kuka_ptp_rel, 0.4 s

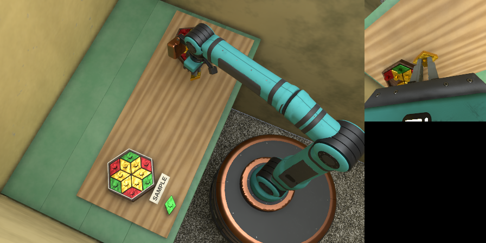R joints 17 -9 109 0 79 -4, 544 -145 111, 0 1 -100, 22 98 0, 13. Camera 300 489 1403, 14 -31 -94, -89 -46 2

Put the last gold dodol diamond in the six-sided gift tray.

PTP_REL {A1 7.51, A2 6.38, A3 -6.50, A4 0.47, A5 0.41, A6 -1.73}
GRIP(9.8)
